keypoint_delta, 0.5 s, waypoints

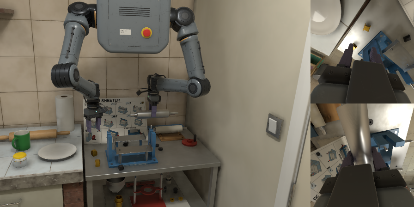R 3 542 1599, 0 100 0, 26 0 -97, 52. L -324 588 1431, 0 100 0, 71 0 71, 48. Base. Camera 761, 1 29 96, 100 -4 0

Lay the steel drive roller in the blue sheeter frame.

R422479405503499489498499509 L523554443518501471485500525 B500500500
